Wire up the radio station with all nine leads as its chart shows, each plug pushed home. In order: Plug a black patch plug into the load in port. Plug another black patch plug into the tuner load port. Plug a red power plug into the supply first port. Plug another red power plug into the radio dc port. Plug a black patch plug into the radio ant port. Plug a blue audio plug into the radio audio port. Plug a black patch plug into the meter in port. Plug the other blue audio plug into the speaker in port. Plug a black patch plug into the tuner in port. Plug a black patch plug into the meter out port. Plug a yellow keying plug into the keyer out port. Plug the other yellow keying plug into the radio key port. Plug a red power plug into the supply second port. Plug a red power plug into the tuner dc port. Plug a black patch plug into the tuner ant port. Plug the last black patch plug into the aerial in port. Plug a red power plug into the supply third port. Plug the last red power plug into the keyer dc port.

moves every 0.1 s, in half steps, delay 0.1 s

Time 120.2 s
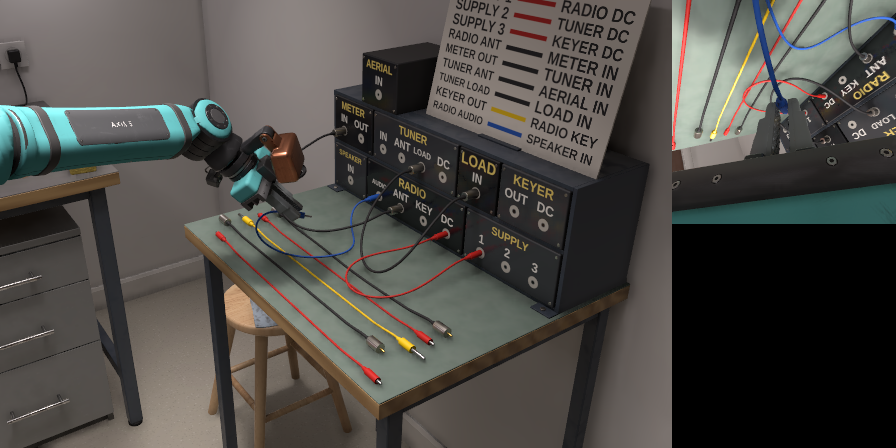C527 R481643546567573514513470594010

R494500659518458497500
R515500658518458498500
R537498653518458497500
R555500648518458498500
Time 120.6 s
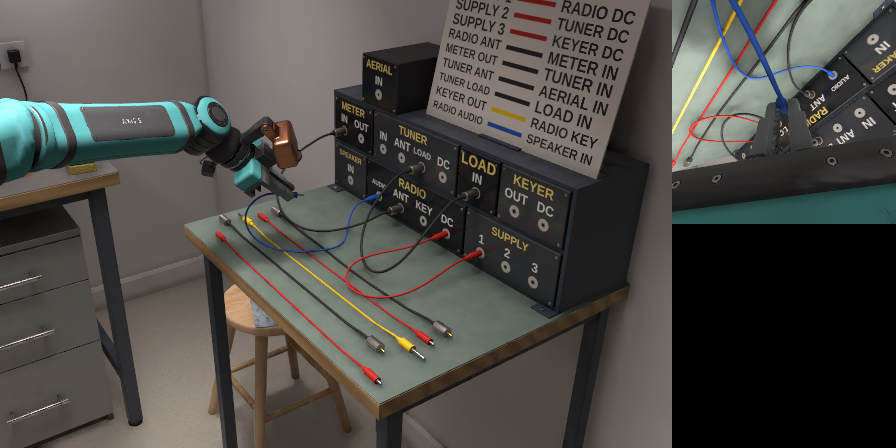C527 R478643570562570535492462592010

R572500640519460497500
R582498636519460496500
R589500630520460495500
R586506628518460496500
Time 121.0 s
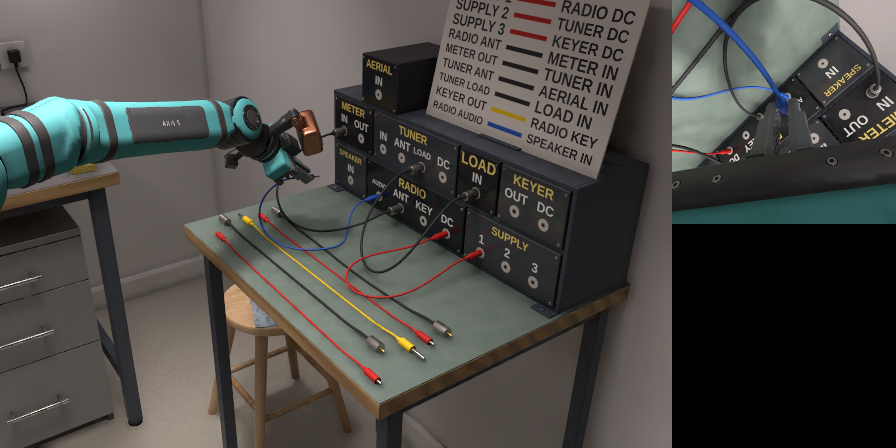C527 R487644592553566553472454584010

R572530622517466496500
R551556615512474497500
R532580604508484498500
R517592592505492499500
